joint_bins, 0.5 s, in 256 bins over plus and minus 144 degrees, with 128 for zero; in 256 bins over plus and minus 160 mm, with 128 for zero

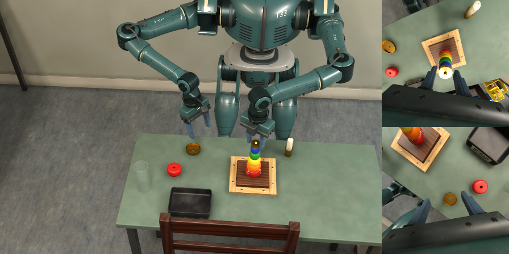R joints 87 62 -102 120 -101 64 9, 412 -215 145, 15 19 -97, 77 -64 0, 74. L joints 90 8 -95 73 -88 86 -146, 506 -7 195, 0 1 -100, 52 86 1, 40. Torso joints 391. Base. Camera 1668 -62 1464, -69 -10 -72, -11 99 -3

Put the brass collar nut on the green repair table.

128 128 128 128 128 128 128 171 129 128 127 128 129 127 180 56 129 128 128 128
